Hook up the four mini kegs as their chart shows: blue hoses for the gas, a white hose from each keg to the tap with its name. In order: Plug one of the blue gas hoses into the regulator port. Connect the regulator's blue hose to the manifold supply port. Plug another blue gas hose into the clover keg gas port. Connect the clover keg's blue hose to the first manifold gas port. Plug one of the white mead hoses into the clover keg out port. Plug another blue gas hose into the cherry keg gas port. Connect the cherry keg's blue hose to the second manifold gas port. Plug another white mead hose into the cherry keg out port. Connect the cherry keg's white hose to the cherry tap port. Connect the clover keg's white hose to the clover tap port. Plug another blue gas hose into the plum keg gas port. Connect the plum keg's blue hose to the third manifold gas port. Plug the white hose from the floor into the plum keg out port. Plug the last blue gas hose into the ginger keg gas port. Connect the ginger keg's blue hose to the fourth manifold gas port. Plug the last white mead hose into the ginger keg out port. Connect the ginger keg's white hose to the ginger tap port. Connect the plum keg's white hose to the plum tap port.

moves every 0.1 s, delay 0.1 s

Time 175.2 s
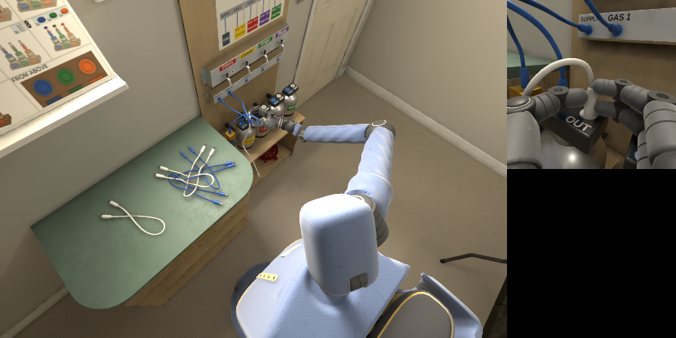C561 R501787501403494524524496597005t500484658i515510660m485514661e648720422

R501501498i500485491m500484491
R501500498t500511493i500491494m500490494
Rt500500499i500504498m500501498
Rt500491501i500512499m500509499
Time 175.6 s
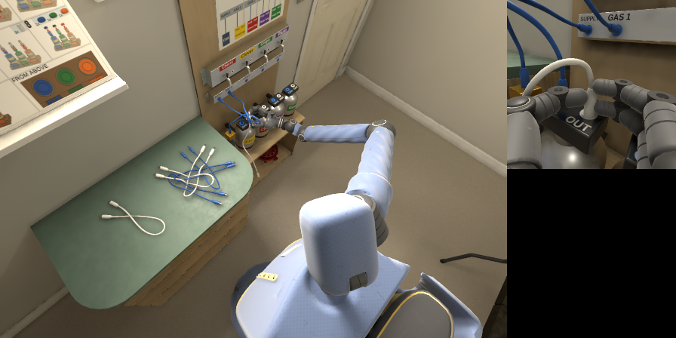C561 R501787501403494524524496597006t500484658i515510660m485514661e648720422

Rt500490502i500513500m500510500
Rt500491501i500511501m500509500
Rt500497499i500505500m500506500
Rt500500499i500501500m500504500
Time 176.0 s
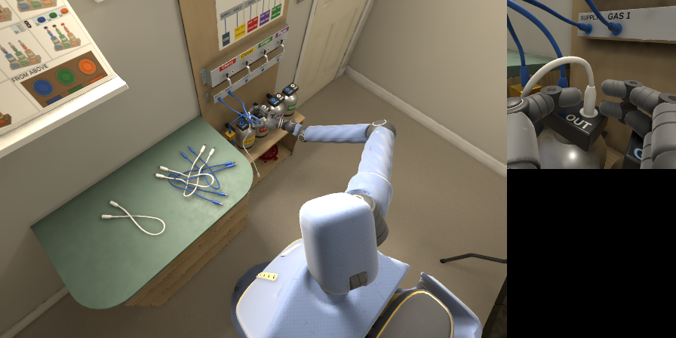C561 R501787501403495524524496597027t500474660i515524660m485524660e649719422

hold
R504498497
R509497496501500500500m500500501
R517496494501500499500m500499500
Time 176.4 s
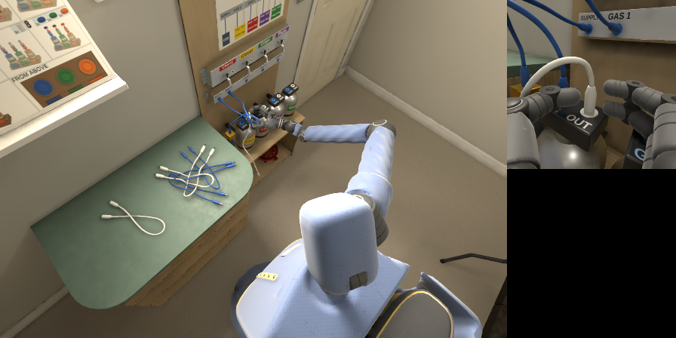C561 R501787501403495524524496597028t500475659i515524660m485526660e649719421

R524494492502500497500m500498500
R533493488506501491500m500498500
R540492483510501485500m500498500
R545491480514501478500
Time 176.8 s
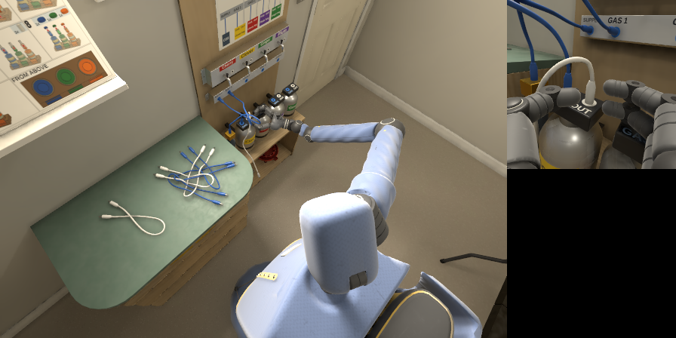C561 R511786498403499524524491597027t500475659i515524660m485525660e657712419

R547491478517500474500
R549490477519499470500
R551491476519498468500
R547488474519495468500
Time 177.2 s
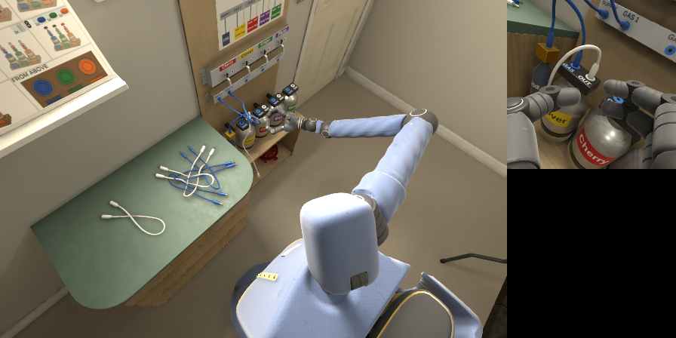C561 R533784490409529530515456588027t500475659i515524660m485524660e678681408

R539483473519491469500
R525474472518485474500e520463474
R508466470517479479500
R493457469516473484500
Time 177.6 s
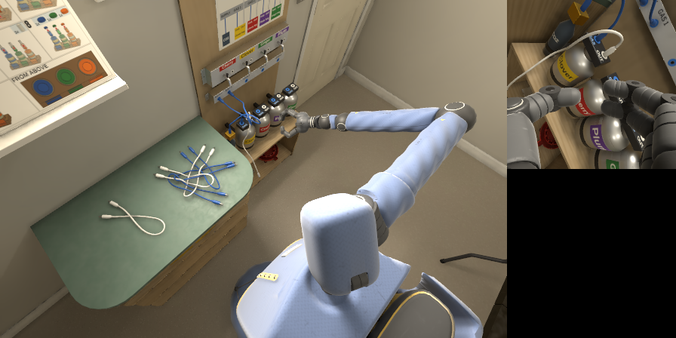C561 R547778480420551532487434574027t500475659i515524660m485524660e686666399

R482451468515469489500
R476448467514467493500
R474447467514466496500
R474447467515466500500
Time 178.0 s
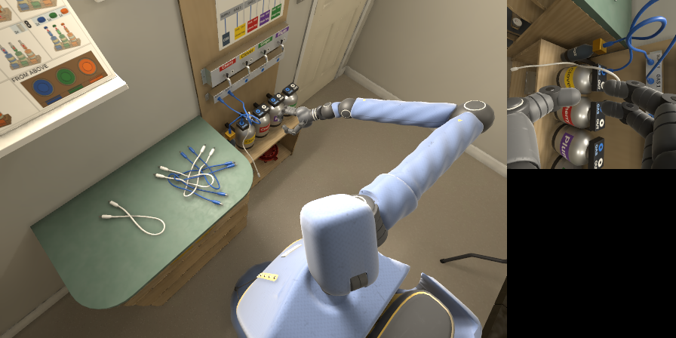C561 R542758465420559510448424538027t500475659i515524660m485524660e689657393

R474447467515466503500
R474448467515466505500e497509508
R474448467516467507500
R473449470513469510500
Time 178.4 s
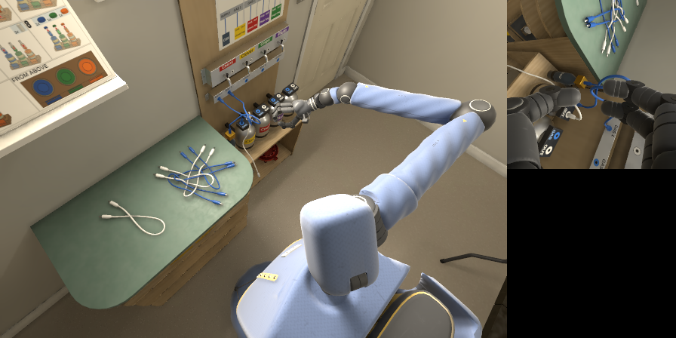C561 R534740452419557489442418499027t500475659i515524660m485524660e689658394

R474453473507471511500
R474459482495476509500
R476468492483481506500
R477476499473485502500
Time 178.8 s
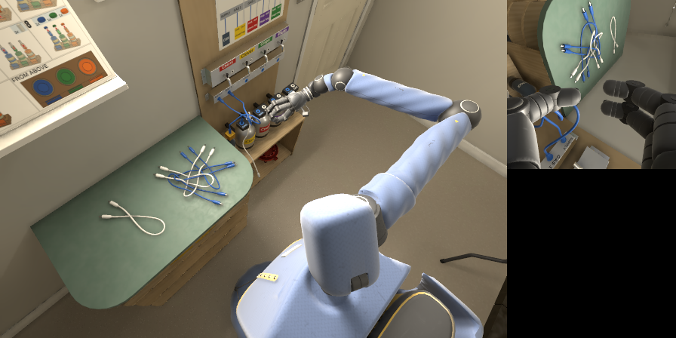C561 R524721441421549463460413470027t500475659i515524660m485524660e683665401

R479483505468489499500
R480486507466490497500
R480488505467490496500
R477490501471489498500e444536537
